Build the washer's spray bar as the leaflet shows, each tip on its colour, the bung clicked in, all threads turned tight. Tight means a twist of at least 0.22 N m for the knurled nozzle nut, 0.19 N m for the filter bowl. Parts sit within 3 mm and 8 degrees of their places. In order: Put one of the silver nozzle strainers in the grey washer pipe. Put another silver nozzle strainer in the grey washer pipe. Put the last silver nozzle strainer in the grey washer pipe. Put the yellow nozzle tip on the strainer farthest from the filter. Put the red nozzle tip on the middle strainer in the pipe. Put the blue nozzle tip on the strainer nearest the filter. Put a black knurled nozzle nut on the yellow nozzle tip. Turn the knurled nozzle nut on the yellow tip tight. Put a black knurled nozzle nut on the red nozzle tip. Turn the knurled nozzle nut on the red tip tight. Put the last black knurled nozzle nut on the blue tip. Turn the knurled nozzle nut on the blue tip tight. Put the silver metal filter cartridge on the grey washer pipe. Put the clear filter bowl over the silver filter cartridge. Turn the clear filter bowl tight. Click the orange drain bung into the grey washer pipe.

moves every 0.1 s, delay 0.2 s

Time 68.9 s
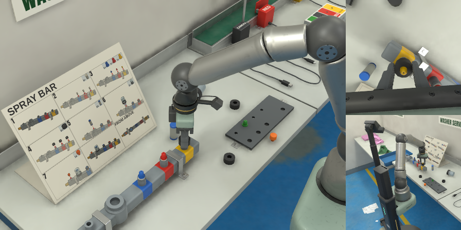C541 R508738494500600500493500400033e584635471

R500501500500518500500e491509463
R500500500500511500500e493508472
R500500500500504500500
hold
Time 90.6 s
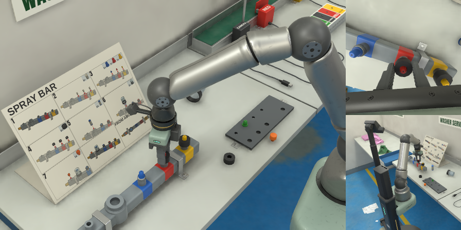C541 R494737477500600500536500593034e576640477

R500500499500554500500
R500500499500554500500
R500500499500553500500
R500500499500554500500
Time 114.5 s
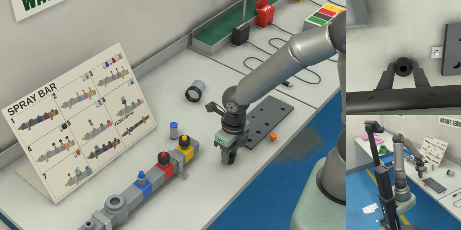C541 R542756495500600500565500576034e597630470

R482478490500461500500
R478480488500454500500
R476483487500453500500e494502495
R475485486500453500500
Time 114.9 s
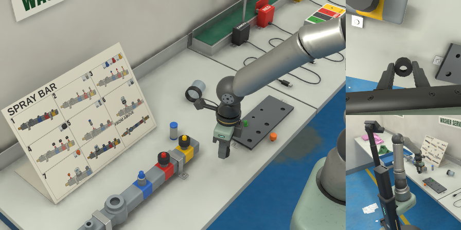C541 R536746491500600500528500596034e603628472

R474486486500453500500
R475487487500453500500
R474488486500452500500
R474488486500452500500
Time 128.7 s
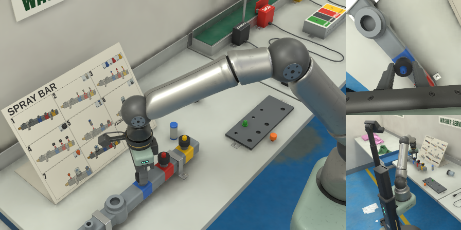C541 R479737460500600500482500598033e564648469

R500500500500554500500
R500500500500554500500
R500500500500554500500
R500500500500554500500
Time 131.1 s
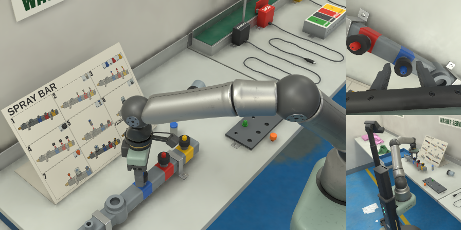C541 R479738460500600500492500400049e565654444

R500499500500447500500
R500500500500446500500
R500500500500446500500
R500500500500447500500
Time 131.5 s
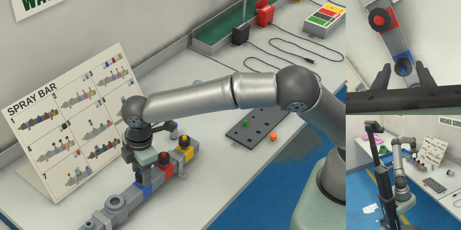C541 R479737460500600500552500415049e565652449

R500500500500447500500e499497510
R500500500500446500500
R500500500500446500500
R500500501500446500500
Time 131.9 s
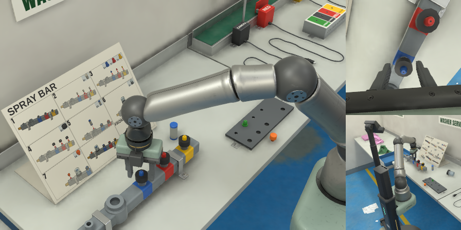C541 R479737460500600500600500491049e565650454

R500500500500446500500
R500500500500446500500
R500500500500447500500
R500500500500447500500
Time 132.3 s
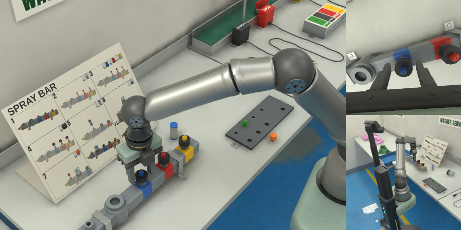C541 R479737460500600500580500560049e565649461

R500500500500446500500
R500500500500446500500
R500500500500446500500
R500500500500446500500
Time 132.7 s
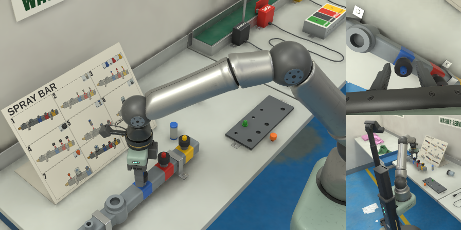C541 R479737460500600500499500600049e564648467

R500500500501447500500
R500500500501447500500
R501500500500446500500
R500501500500446500500e499501510
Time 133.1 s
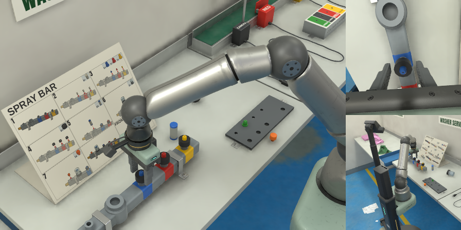C541 R479737460500600500425500567049e564649472

R500500500500446500500
R500500500500446500500
R500500501500447500500
R500500499500447500500
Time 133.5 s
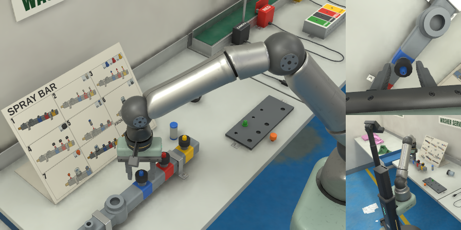C541 R479737460500600500401500489049e563649477

R500500499500446500500
R500500500500446500500
R500500500500446500500
R500500500500446500500
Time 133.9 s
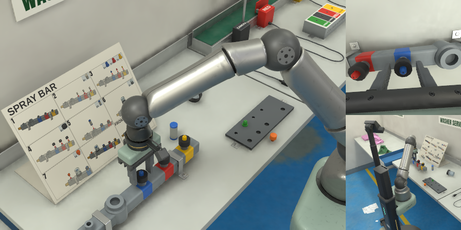C541 R479737460500600500441500419049e562651483

R500500500500447500500
R500500501500457500500
R500500501500479500500
R500500500500495500500
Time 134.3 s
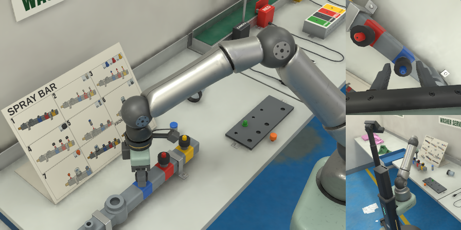C541 R479737460500600500510500401049e561653490

hold
hold
R500500500500500500477
hold
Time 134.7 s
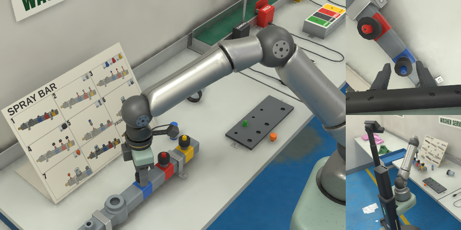C541 R479737460500600500529500404049e560653491

hold
hold
R500501500500510500500
R500501500500532500500
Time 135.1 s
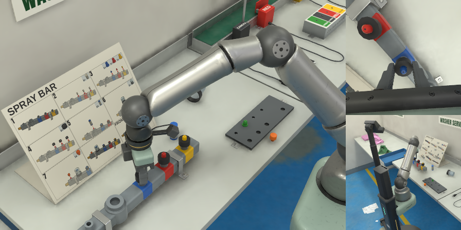C541 R479737460500600500529500404033e560653491

R500501500500547500500
R500501500500552500500
R500501500500553500500
R500501500500552500500
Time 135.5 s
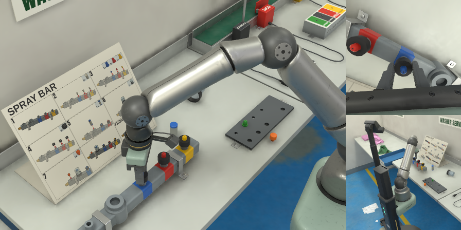C541 R479737460500600500477500403033e561652488

R500501500500552500500
R500501500500553500500
R500501500500552500500
R500501500500552500500
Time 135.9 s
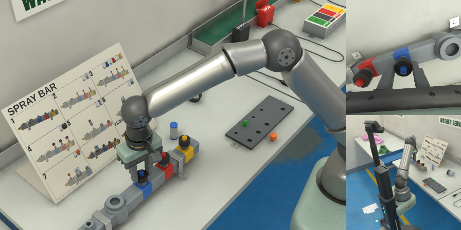C541 R479737460500600500413500450033e562650482

R500501500500553500500
R500501500500553500500
R500501500500552500500
R500501500501552500500
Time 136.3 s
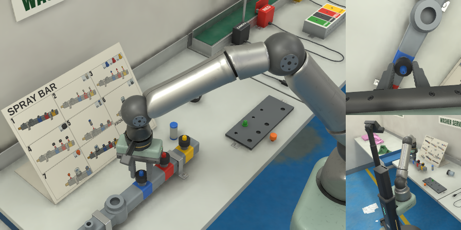C541 R479737460500600500402500519033e563649477

R500501500501553500500
R500501500500552500500
R500501500500552500500
R500501500500553500500
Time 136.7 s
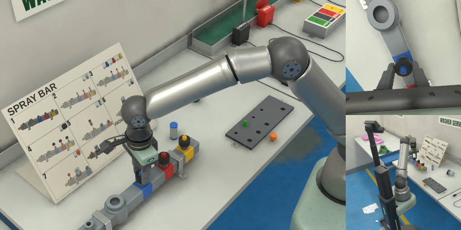C541 R479737460500600500446500584033e564649472

R500501500500553500500
R500501500500552500500
R500501500500552500500
R500501500500553500500
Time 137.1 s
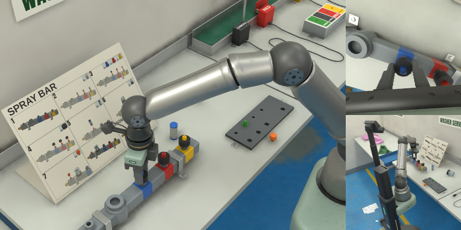C541 R479738460500600500534500594033e564648466

R500501500500553500500
R500501500500552500500
R500501500500552500500
R500501500500552499500e500504483
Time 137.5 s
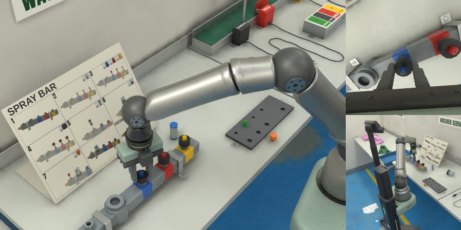C541 R479738460500600500592500540033e565649461

R500501500500552499500
R500501500500553499500
R500501500500553500500
R500501500500554500500
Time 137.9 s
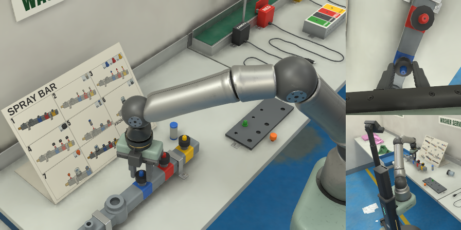C541 R479738460500600500596500471033e565650454

R500501500500550499500
R500501500500540500500
R500501500500528500500
R500500500500519500500
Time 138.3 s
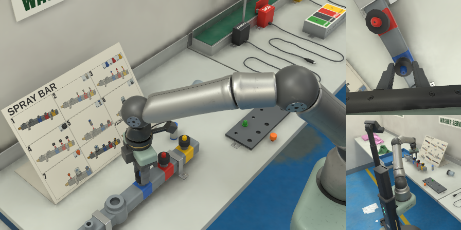C541 R479738460500600500548500412034e565652449

R500500500500512500500
hold
hold
R500500500500502500518
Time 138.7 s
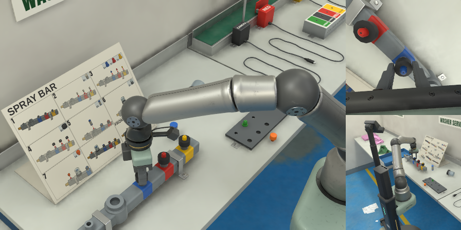C541 R479738460500600500520500402034e565653447

hold
hold
hold
hold
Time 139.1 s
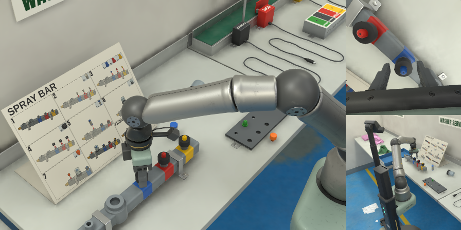C541 R479738460500600500518500402052e565653447

hold
R500487500500498500500
R501473502500494500500
R504466512500479500500
R508467523500462500500
R513479535500455500500
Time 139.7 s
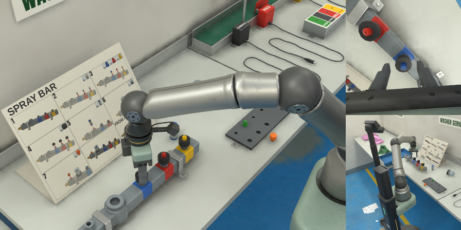C541 R479732460500600500522500402052e566651448

R516493543500453500500
R516504546500453499500
R517509546500454500500
R516512546500454500500
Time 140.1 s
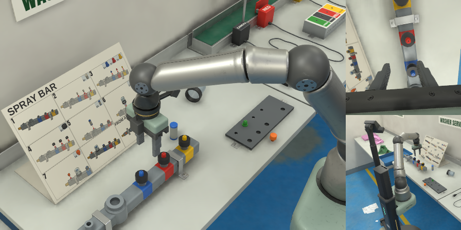C541 R484723475500600500577500436052e571644459

R517512546500453500500
R516513545500453500500
R517513545500453500500
R516515545501453500500
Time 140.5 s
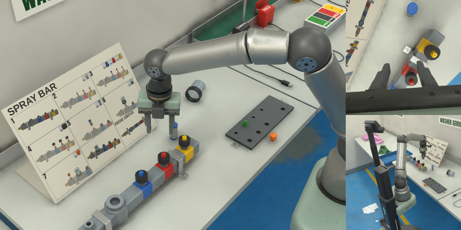C541 R491727493500600500600500493052e574640471

R515516541501456500500
R511517529500471500500
R506517517500486500500e495505506
R502511507500495500500
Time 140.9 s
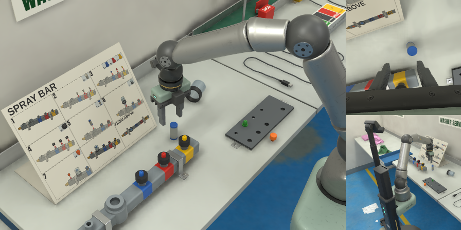C541 R499734515500600500575500566052e576640482

hold
R500500500500500500500
hold
R500502500500500500493
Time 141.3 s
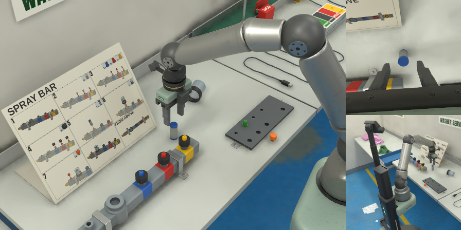C541 R501739519500600500566500576052e574641484

R500511500
R500520500
R500522500
R500519500
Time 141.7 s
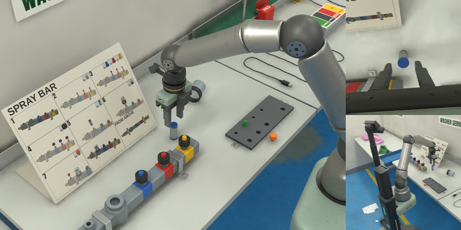C541 R501741519500600500565500576045e573642484

R500512500
hold
hold
hold
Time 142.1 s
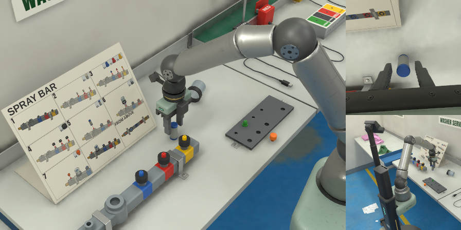C541 R500749519500600500565500576045e570644485

R500500500500500500471
hold
hold
hold
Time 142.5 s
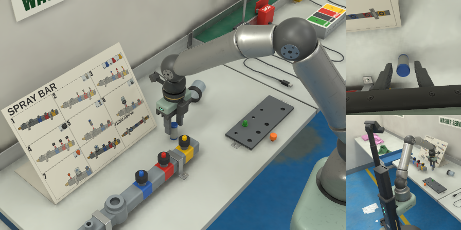C541 R501749519500600500565500576027e570644485

R500498499
R498487497
R493476494
R482473482
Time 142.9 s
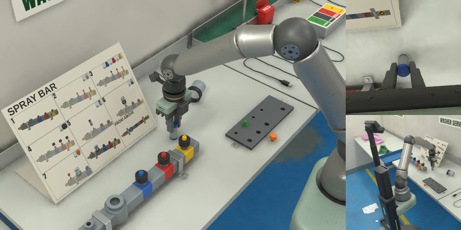C541 R500748519500600500565500576023e571644485

R470476470
R463481463
R462485461
R464488459500500500500
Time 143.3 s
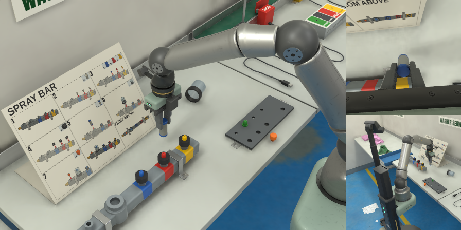C541 R491737509500600500565500576023e570644481

R466489457
R469489455
R474489452
R479489449
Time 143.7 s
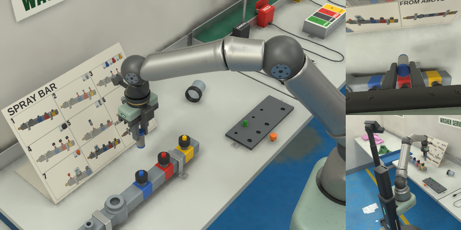C541 R475731491500600500565500576023e562650475

R483489448
R488489447
R492489446
R493492446
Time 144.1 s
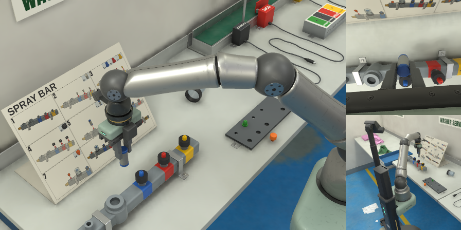C541 R467727471500600500565500576023e556656467

R493495448
R496503462
R498509478
R499507491
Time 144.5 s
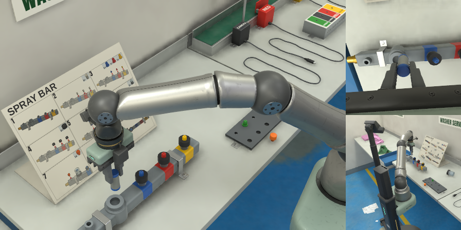C541 R463723444500600500565500576023e553662457

hold
hold
hold
hold
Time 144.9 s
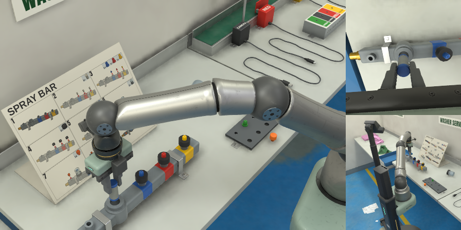C541 R463725440500600500565500576023e552664454

hold
R499508501
R499516501
R500517500
R501514499
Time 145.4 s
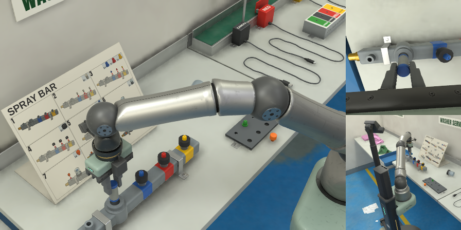C541 R463728441500600500565500576023e552664454

R500509500
hold
hold
R500509500
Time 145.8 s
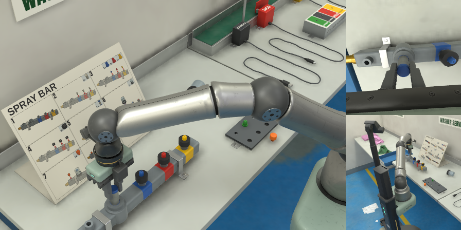C541 R463731441500600500565500576023e552664454

R500513500
R500515500
R500515500
hold
hold
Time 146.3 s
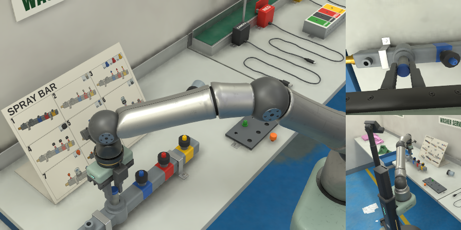C541 R463733441499600500565501576023e552664454

R500507500
R500500500
R500498501
hold
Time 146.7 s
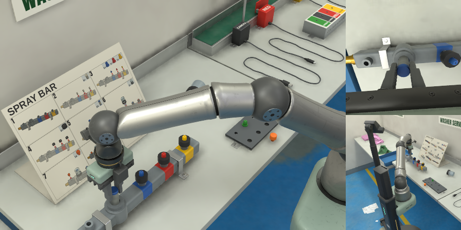C541 R463733441499600500565501576023e552664454

hold
R500498500500500500518
hold
hold
hold
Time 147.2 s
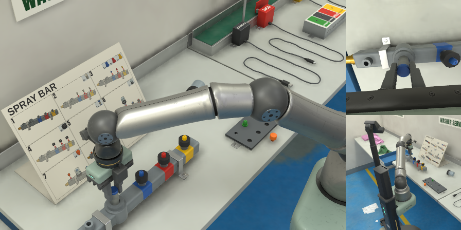C541 R463732441500600500565500576035e552664454

hold
hold
R501486502500500500526
R503473506500502499500
R511473523497507497500
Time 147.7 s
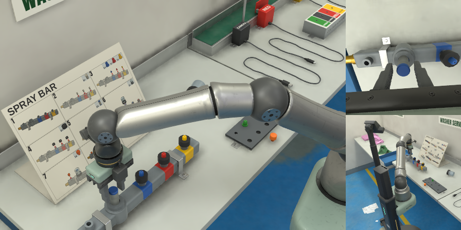C541 R463732441500600500565500576041e552664454

R519482541495511494500e512480520
R524492550494513494500e514479523
R525502550493513494500e513481526
R525507552493513494500e511485527
